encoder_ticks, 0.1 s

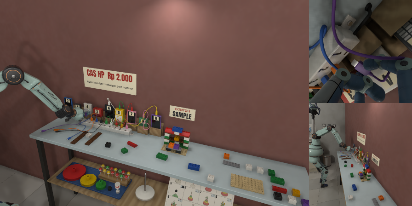R joints 51 52 89 119 41 -155, 537 -489 67, 84 -20 -50, 53 11 84, 24, tips 0 27 99, 14 6 132, -16 7 134. Torso joints 282. Base. Camera -873 -1182 829, 91 12 -39, 14 -99 4
2625,2645,3057,3406,2513,287,24,0,27,99,14,6,132,-16,7,134,282,0,0,2048

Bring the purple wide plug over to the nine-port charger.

2625,2656,3051,3422,2518,272,9,0,27,99,10,6,129,-12,7,132,282,0,0,2048
